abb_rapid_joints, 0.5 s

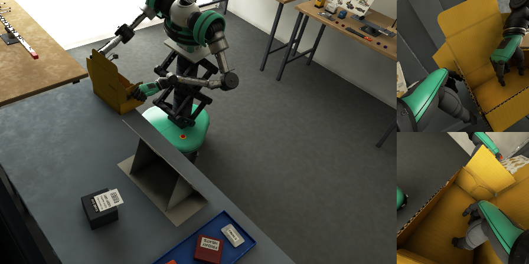R joints 60 9 -43 60 70 -79 -60, 566 11 817, 0 1 -100, 0 100 1, 41, tips 16 8 125, 15 85 126, 6 43 74, -10 41 66, -21 39 59. L joints 13 47 -19 120 24 -38 39, 542 177 879, 43 -30 -85, -87 10 -48, 67, tips 15 12 123, 16 -96 126, 6 -43 74, -10 -40 66, -22 -39 59. Torso joints 230. Base. Camera 1421 1293 2059, -57 -43 -70, -69 71 12
T_ROB_R: MoveAbsJ [59.9,8.9,-42.5,60.4,69.7,-79.2,-60.2], vmax, fine, tool0;
T_ROB_R: g_MoveTo 41.0;
T_ROB_R: Set_thumb [15.7,8.2,124.6];
T_ROB_R: Set_index [14.8,85.1,126.0];
T_ROB_R: Set_middle [6.2,43.3,74.0];
T_ROB_R: Set_ring [-9.7,40.6,66.0];
T_ROB_R: Set_little [-21.1,39.3,59.4];
T_ROB_L: MoveAbsJ [12.7,47.0,-19.0,119.9,23.6,-38.1,38.9], vmax, fine, tool0;
T_ROB_L: g_MoveTo 66.8;
T_ROB_L: Set_thumb [14.8,12.0,122.8];
T_ROB_L: Set_index [15.5,-96.2,125.8];
T_ROB_L: Set_middle [6.1,-43.5,74.3];
T_ROB_L: Set_ring [-10.0,-40.1,65.8];
T_ROB_L: Set_little [-21.7,-39.5,59.1];
Set_torso [230.1];
Set_base [0.0,0.0,0.0];

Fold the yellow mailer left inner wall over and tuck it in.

T_ROB_R: MoveAbsJ [58.9,8.2,-42.6,57.5,69.8,-77.5,-62.1], vmax, fine, tool0;
T_ROB_R: g_MoveTo 26.1;
T_ROB_R: Set_thumb [19.7,26.1,123.3];
T_ROB_R: Set_index [14.2,79.7,126.3];
T_ROB_R: Set_middle [6.2,43.4,74.1];
T_ROB_R: Set_little [-20.9,39.1,59.5];
T_ROB_L: MoveAbsJ [25.0,50.6,-27.9,114.2,40.7,-38.8,28.7], vmax, fine, tool0;
T_ROB_L: Set_thumb [14.6,11.0,123.3];
T_ROB_L: Set_index [15.5,-95.7,126.4];
T_ROB_L: Set_middle [6.0,-43.5,74.4];
T_ROB_L: Set_ring [-10.0,-40.2,66.0];
T_ROB_L: Set_little [-21.3,-39.5,59.1];
Set_torso [228.9];
Set_base [0.0,0.1,0.1];
